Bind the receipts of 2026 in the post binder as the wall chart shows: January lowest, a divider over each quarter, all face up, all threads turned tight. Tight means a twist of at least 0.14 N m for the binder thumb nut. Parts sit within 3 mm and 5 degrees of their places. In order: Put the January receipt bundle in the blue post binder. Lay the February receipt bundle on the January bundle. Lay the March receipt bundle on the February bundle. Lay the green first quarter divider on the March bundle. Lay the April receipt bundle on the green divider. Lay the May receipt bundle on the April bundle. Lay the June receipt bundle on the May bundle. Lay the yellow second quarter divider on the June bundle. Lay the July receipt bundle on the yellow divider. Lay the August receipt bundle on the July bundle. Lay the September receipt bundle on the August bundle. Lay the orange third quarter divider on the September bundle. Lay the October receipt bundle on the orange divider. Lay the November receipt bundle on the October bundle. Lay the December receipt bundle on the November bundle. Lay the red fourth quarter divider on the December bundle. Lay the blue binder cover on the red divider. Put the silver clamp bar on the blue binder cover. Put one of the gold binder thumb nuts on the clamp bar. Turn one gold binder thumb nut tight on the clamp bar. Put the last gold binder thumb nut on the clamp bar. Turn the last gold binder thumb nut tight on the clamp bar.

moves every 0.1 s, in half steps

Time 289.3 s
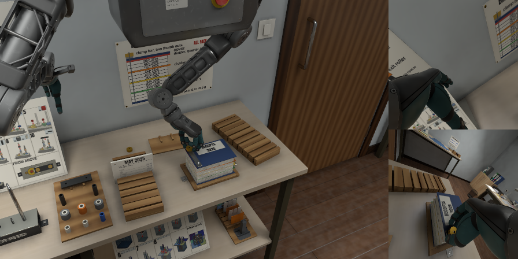C538 R493701485498600498598501478022t516527625i524566625m507562625r490540566e531610534 L381655489500600500540500408096t515512623i521394624m504394625r487393622e404586379

R501502501501494499500t499507498i500499500m500499499r500501498
R501502501501554499500t499510497i499495499m500498498r500500497
R501502499500596500500
R503500497500614500500i500496499m499495499r500500497
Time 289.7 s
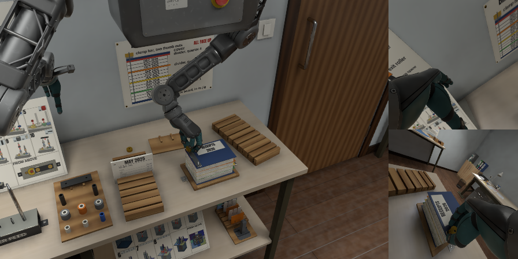C538 R493701485498600499581501441018t515530624i523562624m507564624r490540563e537610534 L381655489501600501540500408096t515512623i521394624m504394625r487393622e404585379

R501500499500618500500m499494499r500500497
R499500499500618500500i500499500e609494493
R497500500500618500500t501507498r500500497
R496500502500618500500
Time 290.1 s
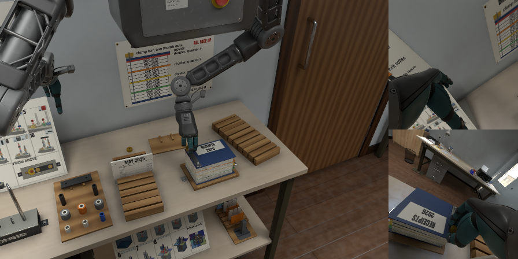C538 R493701485499600500511500401017t515531624i523561624m506565625r490540560e558610532 L382655489501600501540500408096t515512623i521394624m504394625r487393622e404585379

R497500503501618501500
R496500504501618501500r500501498
R496500504501614501500t500506499i500499500r500501498
R494500506501610501500m500490496
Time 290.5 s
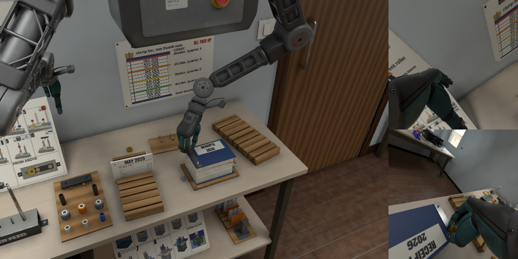C538 R493701484500600501436500423017t516532623i523562625m506566626r490541557e579607522 L382655489501600501540500408096t515512623i521394624m504394625r487393622e404585379

R493498507503604503500t499505499m500491496r500501498
R493498507503600503500e561494373
R495498509504596501500r500501499e544492365
R497498509503570500500t499502500i500499500m500496499e524492396
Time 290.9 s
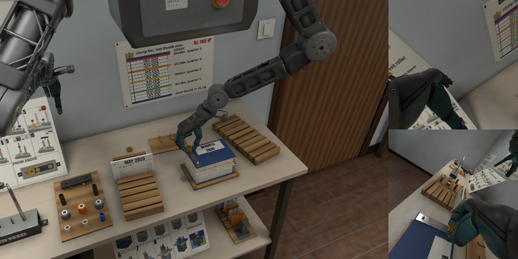C538 R493701484501600501404501474017t517532624i523562625m507565625r490542556e591605499 L382655489501600500540500408096t515512623i521394624m504394625r487393622e404586379

Rt499500500i500501500m500501500r500499501
R499500510504482501500t500498500i500503500m500503500r500499501e496502530
R500500508504438501500t500496500i500504500m500505500e481506592
R500500508501410501500e465508621
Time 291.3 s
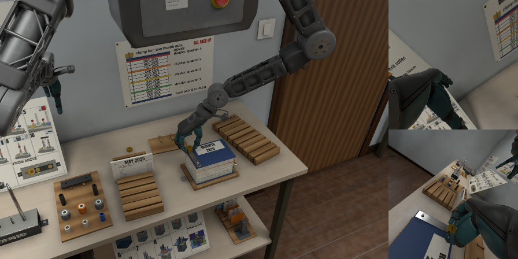C538 R493701485500600503407501463024t517529624i524567625m507569626r490541557e591605501 L382655489501600501540500408096t515512623i521394624m504394625r487393622e404586379

R500500503500400500500m500502500
R503502500500398500500
R506502500500392500500i499499499e417508598
R504502498499386499500
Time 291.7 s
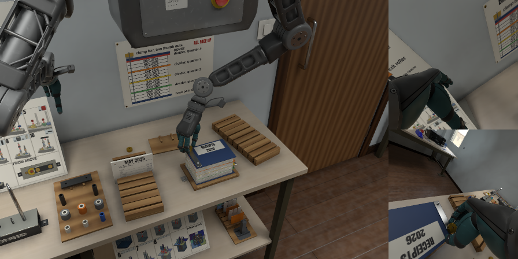C538 R492701485498600503446501416028t517527624i524569626m507570626r490541557e579606523 L382655489501600501540500408096t515512623i521394624m504394625r487393622e404586379

R504500498499382499500i499496499
R508502500499380499500
R516502501500378497500i501492499
R519504507501378496500i502491498
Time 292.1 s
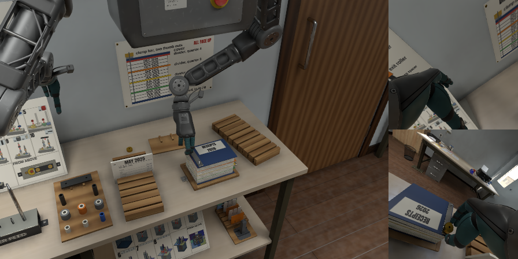C538 R490700484495600499532501405029t517527624i520571626m507570626r490541557e557609533 L381655489500600500540500408096t515512623i521394624m504394625r487393622e404586379

R523506511503378494500i503490498
R527510518504378493500t498503500i504493499m500495500r500499509
R529512525506378494500t498504500i505492500
R520508522504384498500i503505501m499494500
